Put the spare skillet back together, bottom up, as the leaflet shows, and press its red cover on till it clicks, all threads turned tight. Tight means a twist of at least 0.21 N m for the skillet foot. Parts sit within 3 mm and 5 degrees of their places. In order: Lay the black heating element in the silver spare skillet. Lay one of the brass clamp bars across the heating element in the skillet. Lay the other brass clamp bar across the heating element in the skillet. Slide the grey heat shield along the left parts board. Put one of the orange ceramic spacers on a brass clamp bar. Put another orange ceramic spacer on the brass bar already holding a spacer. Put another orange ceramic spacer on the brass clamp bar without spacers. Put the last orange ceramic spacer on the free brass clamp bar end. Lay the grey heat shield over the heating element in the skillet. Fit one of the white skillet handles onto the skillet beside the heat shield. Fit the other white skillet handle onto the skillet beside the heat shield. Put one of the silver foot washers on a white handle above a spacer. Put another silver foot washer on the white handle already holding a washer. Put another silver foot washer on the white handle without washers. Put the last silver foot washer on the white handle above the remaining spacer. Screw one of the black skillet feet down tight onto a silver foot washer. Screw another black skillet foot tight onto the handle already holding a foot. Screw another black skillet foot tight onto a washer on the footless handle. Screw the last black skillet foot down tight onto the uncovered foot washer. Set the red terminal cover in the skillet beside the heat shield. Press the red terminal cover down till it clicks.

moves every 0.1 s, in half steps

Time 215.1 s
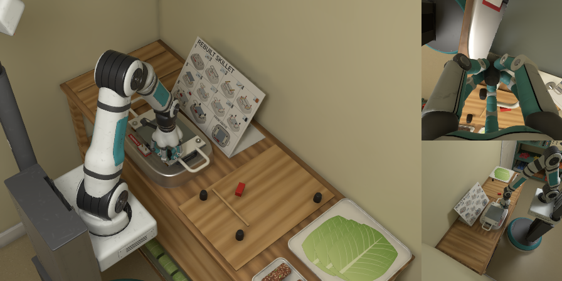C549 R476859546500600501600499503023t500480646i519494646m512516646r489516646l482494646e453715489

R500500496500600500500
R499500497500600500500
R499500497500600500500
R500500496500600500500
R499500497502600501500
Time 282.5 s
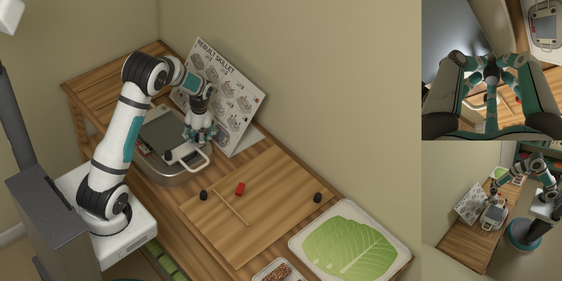C549 R503860568500600500581500441035t500475646i524492646m515520647r485521647l476492646e466727504

R499498497500396500500
R499498497502398501500
R499498497502398501500
R499498497500396500500
R499498497500396500500
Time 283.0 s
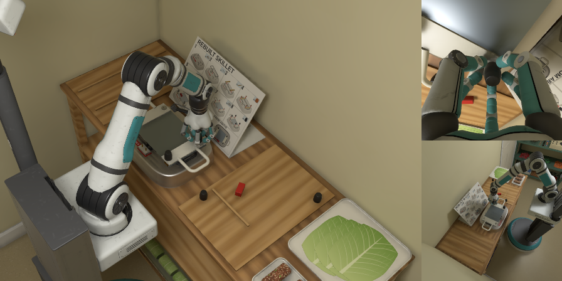C549 R503860568500600500593500536035t500475646i524492646m515520647r485521647l476492646e466727504

R501498498500396500500
R501498498501396498500
R499498497500396500500
R499498497500396500500
R500498496500398500500
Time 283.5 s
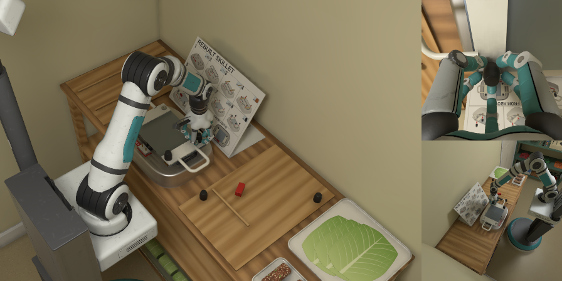C549 R503860568500600500520500598035t500475646i524492646m515520647r485521647l476492646e466727504

R500498496500398500500
R499498497500396500500
R499498497500396500500
R499498497500396500500
R499498497500396500500
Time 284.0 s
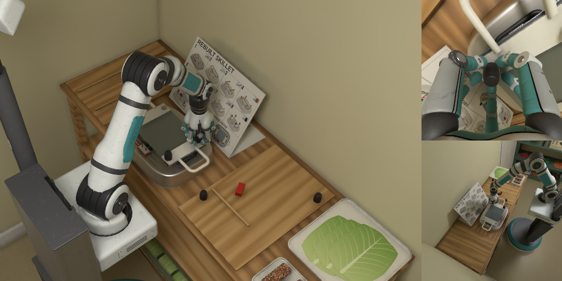C549 R503860568500600500429500570035t500475646i524492646m515520647r485521647l476492646e466727504

R499498497501396498500i499500500m499498500r501499500
R499498497501396498500t500504500i496501500m497496500r503496500l504501500
R499496497500402500500m497496500
R501498498500438500500i496501501m497496500r503496500
R501498498500478500500t500499500i496502500m497496500r503496500l499500500
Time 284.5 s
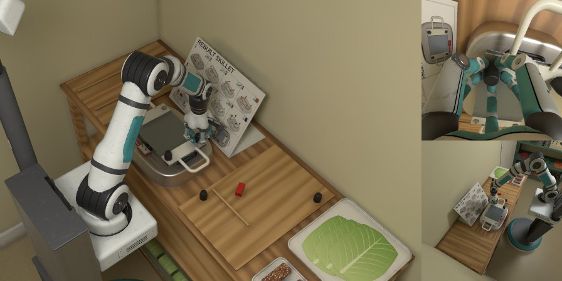C549 R503860568500600500400500500027t500478646i521493647m512517647r487518647l479492646e466727504

Ri495502500m499499499r500499499
Rt500503499i495502497m497495497r503496497l504502498
R500500496500504500500t500510496i486505492m491487492r509488492l514505493
R499500497500538500500t500513494i482506489m488484489r512484490l519507491
R499500497502580501500l517506491
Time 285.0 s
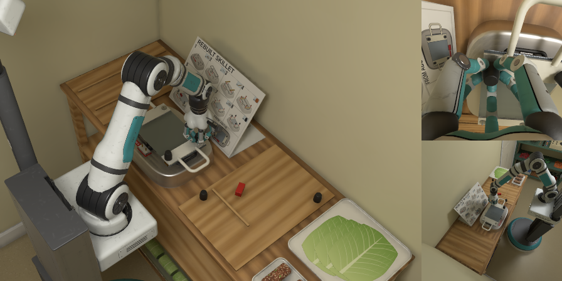C549 R503860568500600500402500520024t500479646i519494646m511515646r489516646l480493646e466727504

R500500496502598501500t500513493i481507488m487483488r512483488l519506489
R500500496500600500500t500514492i479508486m486482486r513481486l521507487
R500502496500600500500t500516492i477508485m485480484r515479485l523507486
R500502496500602500500
R500502496500602500500t500515492
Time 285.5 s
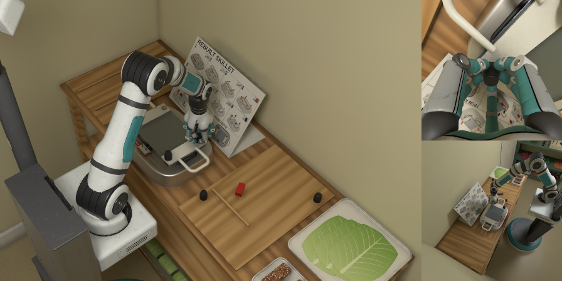C549 R503860568500600500461500592023t500480645i518494646m511515646r489516646l480494646e466727504

R499502495500600500500m484480484r514479484
R499502495499600502500
R499502495499602502500
R499502495500602500500
R499502495500600500500
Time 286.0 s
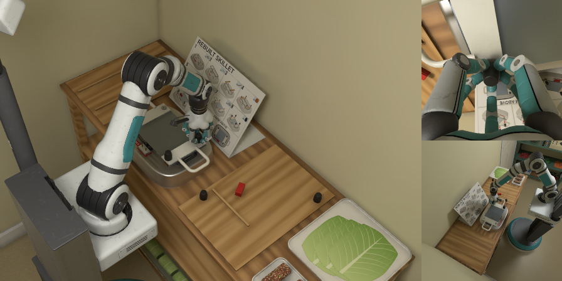C549 R503860568501600500554500584023t500480645i518494646m511515646r489516646l480494646e466727504

R497502493500600500500
R497502493502602501500
R497502493502602501500
R497502493499602502500
R497502493499602502500
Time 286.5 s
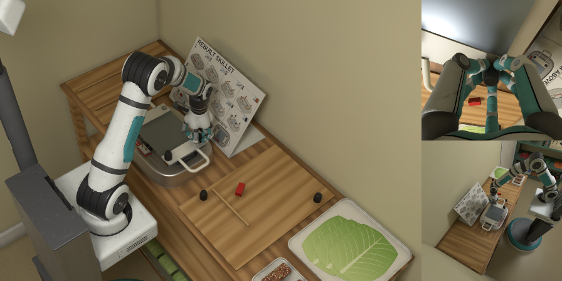C549 R503860568500600500600500503023t500480645i518494646m512515646r490517646l480494645e466727504

R496502495500602500500
R496502495500600500500m483481484r512478484l523505486
R496502495500600500500i478510485r511477484l523503486
R498502496502602501500i479512486m480483484l523501487
R498502496502598501500i480514486m479484484r508476485l523499487
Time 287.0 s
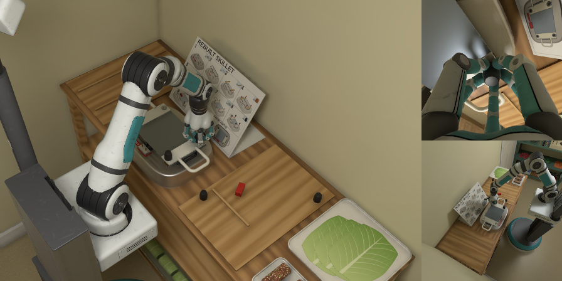C549 R503860568500600501560500420023t500480645i518491646m514513646r492518645l481497645e466727504

R498502496500564500500
R497502498499524502500i480515486m477485484r507475485l524497487
R497502498499506502500i481516486r506474485
Ri481517486m476485484l524496487
hold
Rt501512494i483513489m481486487r507479488l520498490
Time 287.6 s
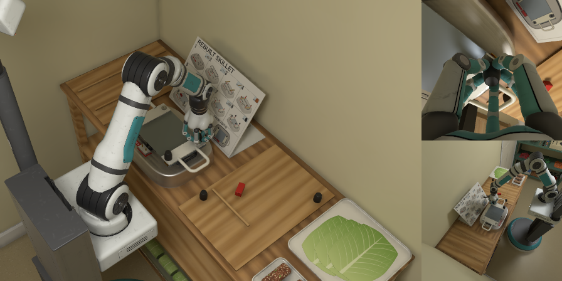C549 R503860568500600500544500410023t500480645i518491646m515513646r492518645l481497645e466727504

Rt500505498i494506497m492495497r502492497l508499497
Rt500499500i501500500m500500501r499500500l499500500
Rm500501500r499500500
Rr499500499
Rt500499500i501500500m499501499l500499500
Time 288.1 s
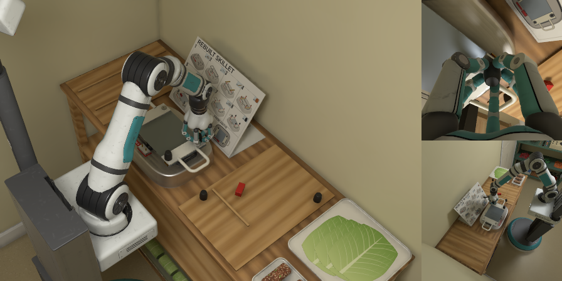C549 R503861568500600500543500410028t500479645i519490646m517515647r492520646l479498645e466727504

Rt500497500i502500500m500502499r498501500l498498500
Rt500493500i507499500m502507499r494504500l494496500
Rt500493501i509500500m502509500r492504501l493495501
Rt500496501i506501500m501508500r493503501l495496501
R500496496m500504500r496501501l498497501
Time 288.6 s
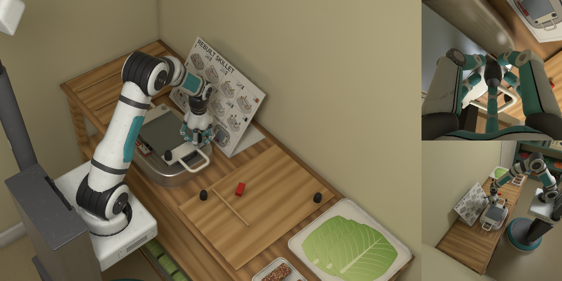C549 R502861568500600500543500410042t500471646i527490646m518523646r484524646l473493646e466727504

R502484497m499501500
R501468498
R499448497
R499434495500498500500
R501426482500484500500
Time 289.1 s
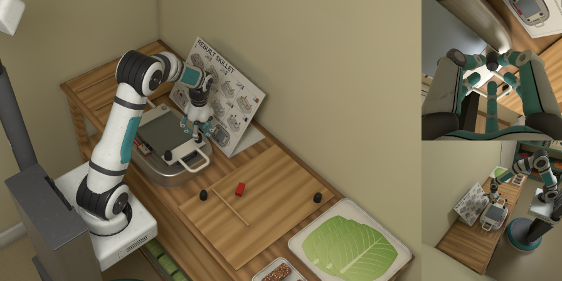C549 R503849568500600500545500411042t500472647i527491646m517524646r484524647l473491646e464723499

R506428464500466500500
R507456446500440500500
R508492437500418500500
R508510437500410500500
R506512443498408499500
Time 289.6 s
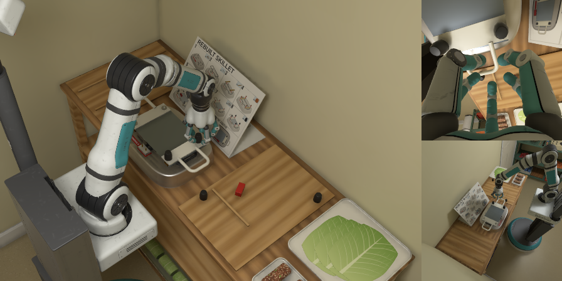C549 R505843553500600501591500459042t500472647i527491646m517524646r483524647l473491646e460716487

R506512448498408499500
R507514450500408500500
R506514452500408500500
R506516452500406500500
R506516455500406500500
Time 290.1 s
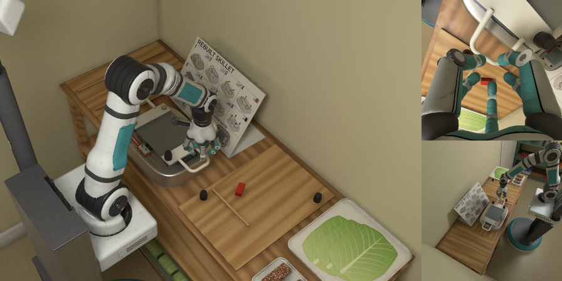C549 R506847540500600501589500546042t500472647i527491646m517524646r483524647l473491646e460714482

R506516455498408499500
R504518454498408499500
R504522454500408500500
R504524454500408500500
R506528452500408500500
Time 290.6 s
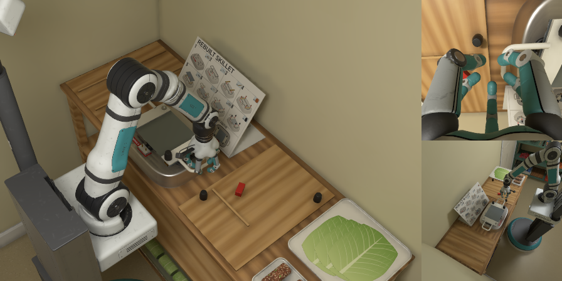C549 R508854528500600500521500598042t500472647i527491646m517524646r483524647l473491646e462713480

R507534450500408500500
R506548455500414500500
R504562465501424498500
R502564478499448497500
R500556488498478499500
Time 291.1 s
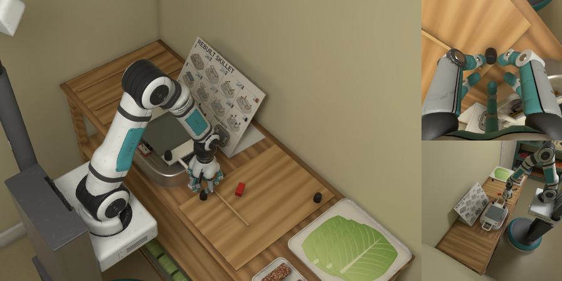C549 R509869519500600500457500590042t500472647i527491646m517524646r483524647l473491646e470717483

R499538495
R499514497
hold
R499498497
hold
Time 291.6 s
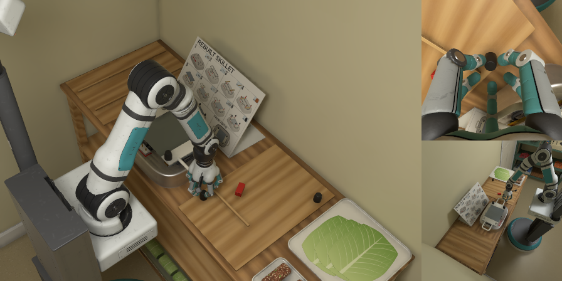C549 R509872519500600500456500590042t500472647i527491646m517524646r483524647l473491646e473720486

R501510498
R503530499
R503536499503500499500
R501532498
R500524496
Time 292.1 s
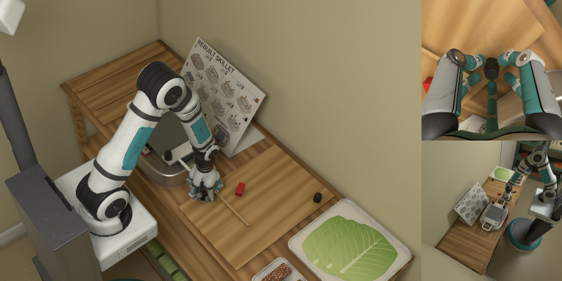C549 R509880519500600501456499590042t500472647i527491646m517524646r483524647l473491646e478724490

R499518497
R499510497
R499504497
R499500497
Rr500499500
Rt500504500i497501500m498497500r502496500l503501500
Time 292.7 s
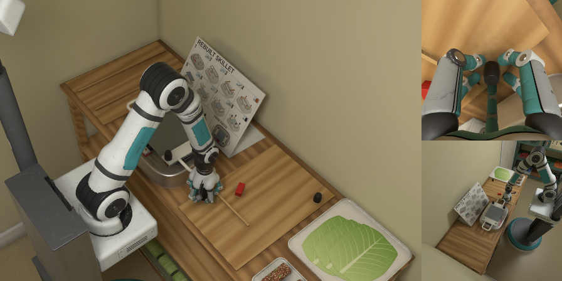C549 R509883519500600501457499590042t500472647i527491646m517524646r483524647l473491646e480726492

Rt500505500i496502500m497497500r503495500l504501500
Rt500505500i496502500m497496500l504501500
Rt500505500i495502500m497496500r503495500l504501500
Rt500505500i495501500m497496500r503495500l504501500
Rt500505500i495501500m497496500r503496500l504501500
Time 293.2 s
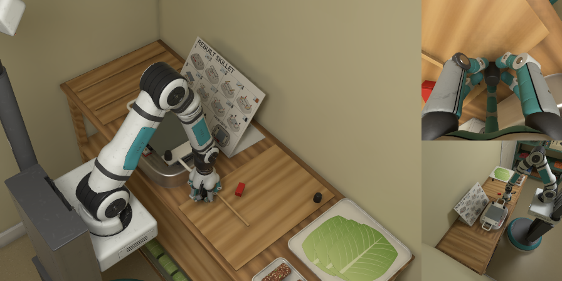C549 R509883519500600501456499590028t500479647i522493647m514519647r487518647l478493647e480726492

Rt500500499i495501500m497496500r501499500l505501500
Ri500500499m500500499l505502500
Rt500502499i498501499m499498499r502497499l501500500
Rt500509497i490504495m494491495r508490494l509503495
Rt500514494i481506490m489484490r512484489l516506490
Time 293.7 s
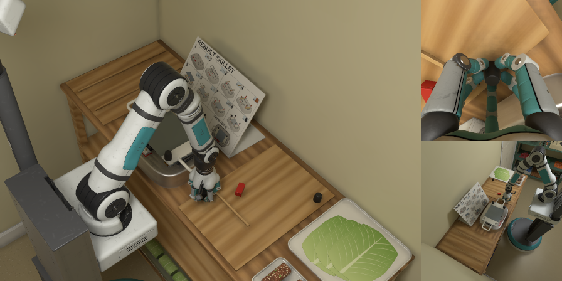C549 R509883519500600501457499590027t500479646i521493647m513518647r487517648l481493647e480726492

Ri482506491m489486491r511485490l515505491
hold
Ri484505491
hold
hold
R499492497
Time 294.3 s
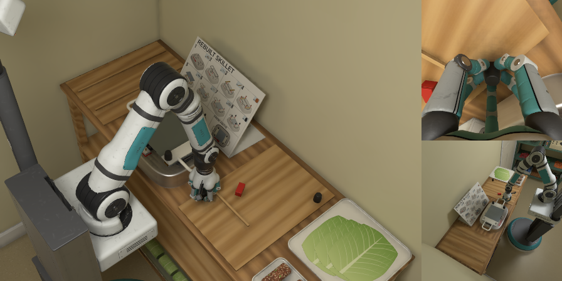C549 R509882519500600501456499590024t500481646i519494647m512517646r488516647l482494646e480726492

R499482497
R499472497
R499460497
R499438497
R499420502500496500500
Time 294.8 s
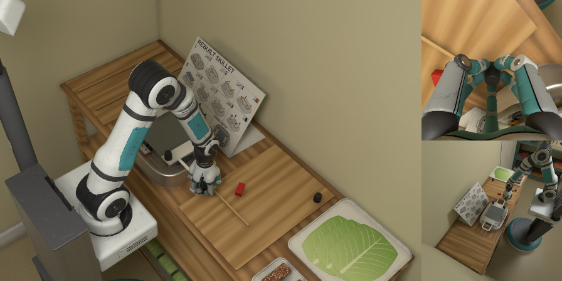C549 R509873519500600501457499590024t500481646i519494647m512517646r488516647l482494646e474720486

R487416522500482500500t500513493i483506490m489486490r511485490
R472420546499468502500t500515492i481506488m488484488r513483488l517505490
R464434564499458502500t500516491i479507487m486482487r514481487l519506489
R459450576500450500500t500517491i478507487m486481487r515481486l520506488
R454460584500440500500
